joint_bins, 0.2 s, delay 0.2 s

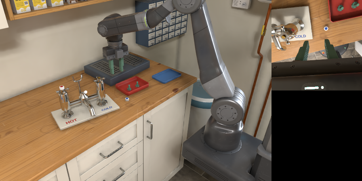R joints -22 33 73 0 75 33, 569 140 186, 0 0 -100, -19 -98 0, 39. Torso joints 484. Camera -264 785 708, 63 -58 -52, -68 -73 -2

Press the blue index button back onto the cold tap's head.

131 138 143 128 103 125 90 128
